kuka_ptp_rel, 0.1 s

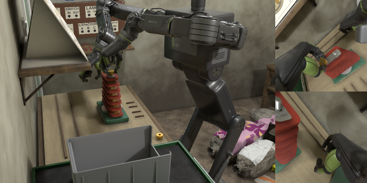R joints 111 56 -122 123 54 -60 80, 475 -218 118, 0 -1 -100, 100 0 0, 23, tips 17 20 106, 17 73 107, 6 44 74, -10 40 66, -22 39 59. L joints 106 20 -94 105 72 -68 63, 473 -42 219, 0 1 -100, -88 47 0, 17, tips 15 -31 124, 24 -64 126, 6 -62 125, -10 -41 57, -21 -41 51. Torso joints 465. Base. Camera 1092 956 630, -55 -73 -40, -80 61 -1

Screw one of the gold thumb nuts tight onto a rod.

R: GRIP(23.2)
L: PTP_REL {A1 -1.66, A2 0.83, A3 1.56, A4 -2.61, A5 5.93, A6 2.43, A7 -14.28}
L: GRIP(2.5)
